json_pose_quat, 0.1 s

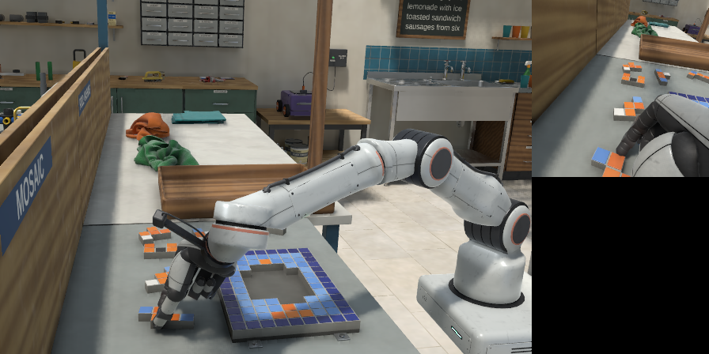R 819 164 27, 45 -6 -89, -12 -99 1, 26, tips 22 33 176, 21 99 177, 9 61 94, -14 58 84, -30 57 76. Base. Camera 818 1122 549, -18 -95 -27, -98 18 4
{"arm": {"position": [0.819, 0.164, 0.027], "rotation": [0.020, 0.971, -0.055, 0.232], "gripper": 0.026, "thumb": [0.022, 0.033, 0.176], "index": [0.021, 0.099, 0.177], "middle": [0.009, 0.061, 0.094], "ring": [-0.014, 0.058, 0.084], "little": [-0.030, 0.057, 0.076]}, "base": [0.000, 0.000, 0.000]}

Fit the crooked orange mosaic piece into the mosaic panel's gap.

{"arm": {"position": [0.819, 0.165, 0.027], "gripper": 0.011, "thumb": [0.024, 0.061, 0.169], "index": [0.025, 0.071, 0.170], "middle": [0.009, 0.062, 0.090], "ring": [-0.015, 0.059, 0.080], "little": [-0.030, 0.058, 0.073]}}
